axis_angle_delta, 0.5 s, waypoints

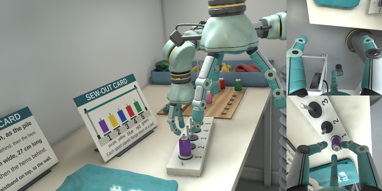R 558 -48 117, 1 0 -100, -4 100 0, 41, tips 0 -29 146, 24 14 147, -25 14 146. L 554 321 321, 0 0 -100, 0 -100 0, 142, tips 0 82 147, 71 -41 147, -71 -41 147. Camera 753 823 506, -9 -95 -29, -99 12 -11

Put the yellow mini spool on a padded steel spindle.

right position: -9.0 -18.7 1.1; rotation: 0.04 0.41 -0.91 1.3; gripper: 4.5; thumb: 0.0 -0.2 0.0; index: 0.2 0.2 0.0; middle: -0.1 0.1 0.0
left position: 0.0 -0.1 0.0; rotation: 0.78 0.04 0.63 0.1
